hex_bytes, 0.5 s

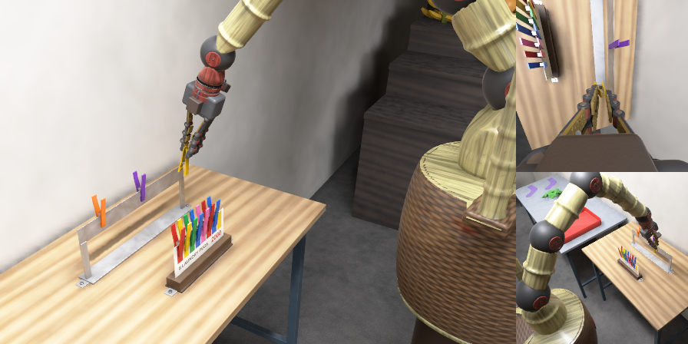R -166 565 1219, -29 94 17, -82 -34 46, 14. Camera 819, 1 46 89, 100 -3 0

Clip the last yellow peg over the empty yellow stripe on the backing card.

9AB2EE77E84E802804FFD
